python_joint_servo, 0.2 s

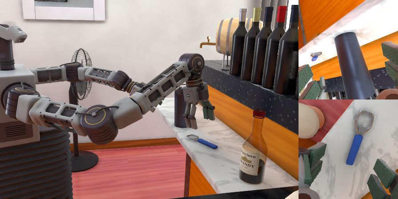R joints 78 60 -44 70 63 -109 84, 637 -597 917, 19 -10 -98, 98 9 18, 84. L joints 92 5 -88 83 -132 40 -130, 646 -288 902, 59 -67 -44, 75 66 1, 112. Torso joints 103. Camera -88 -1406 1290, 50 83 -26, 86 -51 2
right.servo_j([1.353, 1.051, -0.771, 1.219, 1.103, -1.897, 1.467])
right.gripper.move(0.084)
left.servo_j([1.610, 0.086, -1.542, 1.453, -2.301, 0.702, -2.274])
left.gripper.move(0.112)
torso.move(0.103)

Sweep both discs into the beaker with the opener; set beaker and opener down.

finish()
